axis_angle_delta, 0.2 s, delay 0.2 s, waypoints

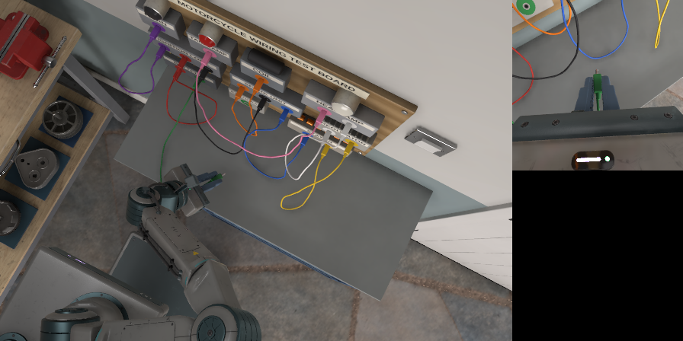R 505 -90 115, 61 -39 -70, -53 -85 1, 11. Base. Camera 398 -256 1335, 14 7 -99, 45 -89 0

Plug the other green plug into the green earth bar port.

position: 7.6 1.6 -0.1; rotation: 0.00 -0.07 1.00 18.6; gripper: 0.0
base: 0.0 0.0 0.0
